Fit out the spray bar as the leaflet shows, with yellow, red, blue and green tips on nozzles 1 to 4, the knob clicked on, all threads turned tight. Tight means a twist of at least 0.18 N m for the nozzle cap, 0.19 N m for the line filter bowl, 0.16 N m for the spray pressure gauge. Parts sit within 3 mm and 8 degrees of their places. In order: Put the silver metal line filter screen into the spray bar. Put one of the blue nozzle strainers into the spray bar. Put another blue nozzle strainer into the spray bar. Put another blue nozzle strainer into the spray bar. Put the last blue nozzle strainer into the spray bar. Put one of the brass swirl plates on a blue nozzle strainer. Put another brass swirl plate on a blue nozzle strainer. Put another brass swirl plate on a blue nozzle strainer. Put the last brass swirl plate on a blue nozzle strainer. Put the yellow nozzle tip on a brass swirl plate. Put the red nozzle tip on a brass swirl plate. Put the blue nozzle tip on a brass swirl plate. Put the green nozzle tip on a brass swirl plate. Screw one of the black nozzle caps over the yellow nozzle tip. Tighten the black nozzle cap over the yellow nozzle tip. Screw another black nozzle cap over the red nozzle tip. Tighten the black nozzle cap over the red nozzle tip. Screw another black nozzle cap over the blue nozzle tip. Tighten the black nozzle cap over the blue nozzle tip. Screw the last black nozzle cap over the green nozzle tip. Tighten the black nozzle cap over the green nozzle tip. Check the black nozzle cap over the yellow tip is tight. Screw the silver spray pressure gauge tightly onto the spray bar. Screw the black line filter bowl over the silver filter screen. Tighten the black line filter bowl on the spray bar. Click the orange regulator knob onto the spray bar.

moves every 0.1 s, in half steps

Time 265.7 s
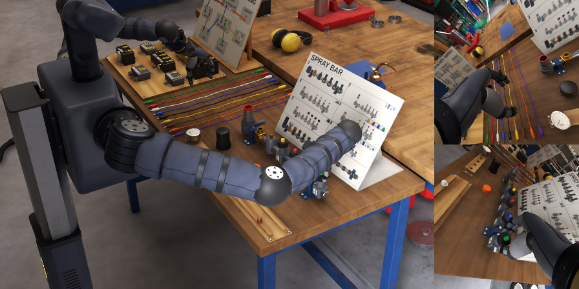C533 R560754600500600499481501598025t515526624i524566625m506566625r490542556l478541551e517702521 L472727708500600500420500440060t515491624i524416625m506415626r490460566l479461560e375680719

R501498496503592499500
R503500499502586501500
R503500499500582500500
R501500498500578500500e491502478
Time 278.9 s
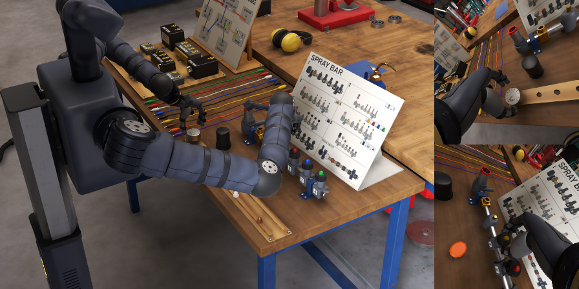C533 R537754645500600501533499594025t511526624i524566625m506566625r490541557l478541552e514714544 L464759683500600500432500427060t515491624i524416625m506415626r490460566l479461560e390692719

R502500501500534500500t509525492i497487496m500489496e501498503
R502498501500534500500t511525492
R504498499498534499500
R504500499498534499500
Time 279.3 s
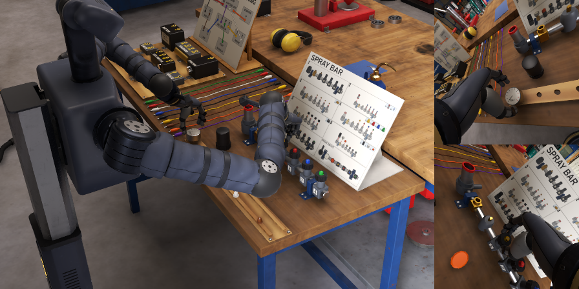C533 R537754646500600501554500584024t509526624i525564625m506567625r490543556l478542551e514714545 L464759683501600500432500427060t515491624i524416625m506415626r490460566l479461560e390693720

R505500498500534500500t514525492
R505500498500534500500
R500500500500526500500t515525492
R497500501500516500500
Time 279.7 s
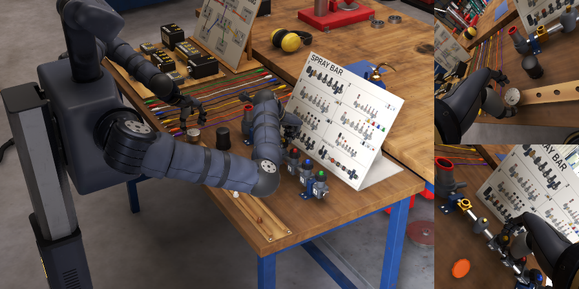C533 R538754645500600501571499570023t510526624i524566625m506564624r490543556l478542551e513716547 L465759682500600500432500427060t515491624i524416625m506415626r490460566l479461560e390692720

R497500503500512500500t516525491i497486495m499493497
R497500503500512500500
R497500503500512500500
R497500503498512499500
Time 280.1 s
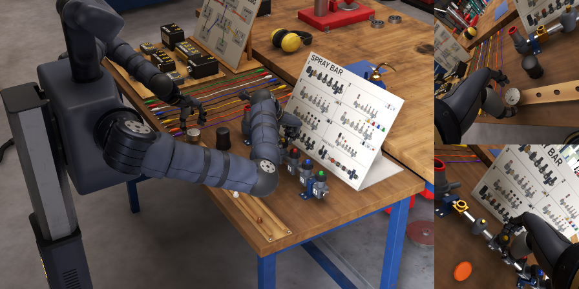C533 R538754645501600501577499564023t510527623i524567625m505563624r490543556l478542551e513716548 L465759682500600500432500427060t515491624i524416625m506415626r490460566l479461560e390692720

R496498505499508502500t517525492i497484495
Rt516524492m501497499
L497500503
R492498510500500500500
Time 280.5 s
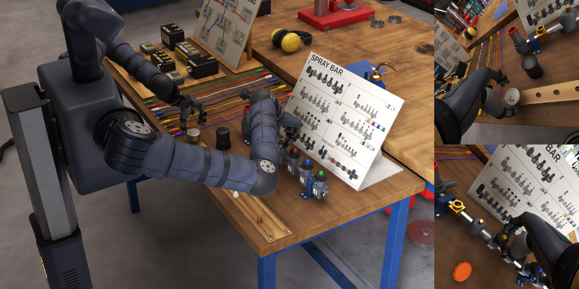C533 R538754644500600500579500561022t512527623i524567625m506561623r490543556l478542551e513716549 L465759682500600500431500427060t515491624i524416625m506415626r490460566l479461560e390692720

R499500502
hold
R496500505
Ri497482494m500500501
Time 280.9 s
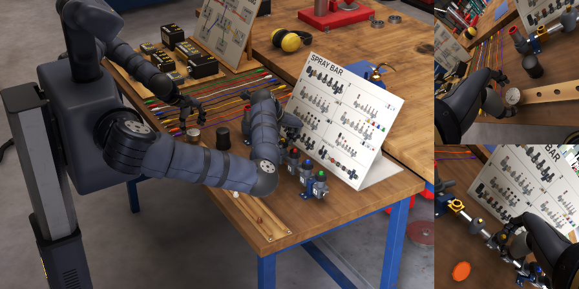C533 R539754644500600500579500562021t514528624i524567625m506560623r490543556l478542551e513716548 L464759682500600500432500427060t515491624i524416625m506415626r490460566l479461560e390692720

Rt512521493i497485495
R492500510500496500500t505509498i499494499m499500500
R491500514500490500500t500499500i500501500m500500499
R492500512500486500500t501498500i501502500m500502499 L500502500
R490500509499486502500t503505500i500498500m501503502r500498507l501498506
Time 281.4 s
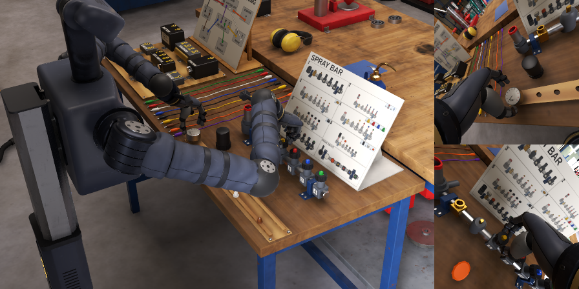C533 R538754644501600500575499566025t512525624i524568625m506561623r490543556l478542551e513716548 L465759682500600500432500427060t515491624i524416625m506415626r490460566l479461560e390693720

Rt505521496i499490498m500496500r500498508l501498507 L499500502
R494500506502498501500t507534489i498484496m500487496r500499504l500499503
R494500506502502501500t508540484i497481494m499483492r500501498l500500498
R494500506r500500497
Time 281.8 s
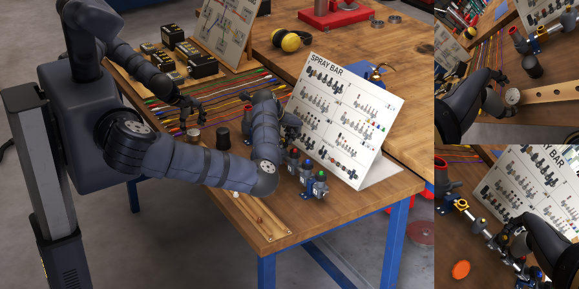C533 R538754645500600500574500567022t510527624i524567626m506562624r490541561l478540556e513716548 L465759682500600500432500427060t515491624i524416625m506415626r490460566l479461560e390693720

R494500506500502500500t510538483i497480493m499482491r500500497l501501498
R496500507500500500500r500501497l501501498
Rr500501497l500501498
hold
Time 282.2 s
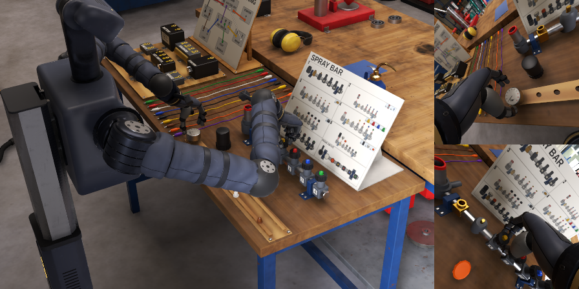C533 R538754645500600500575500566021t510528624i523567626m504561624r490542557l479541552e513716548 L465759682500600500432500427060t515491624i524416625m506415626r490460566l479461560e390692720

hold
R496500507500508500500r499501499l500501499
R496500507500520500500
R493500508500526500500m502486493
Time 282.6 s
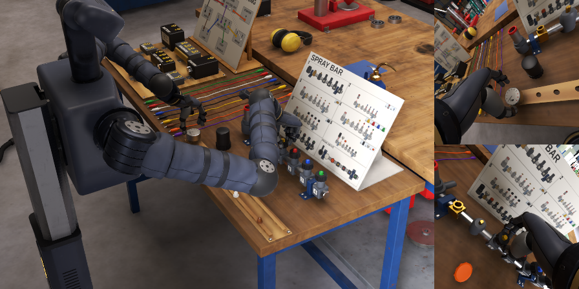C533 R538754645501600500581499559019t508529624i524567625m504560624r490543556l478542551e513717549 L465759682500600500432500427060t515491624i524416625m506415626r490460566l479461560e390692720

R495500509500526500500
R495500509499526502500t513537484m501485492
R492498510501528503500
R492498510502528501500t515537484m498484492
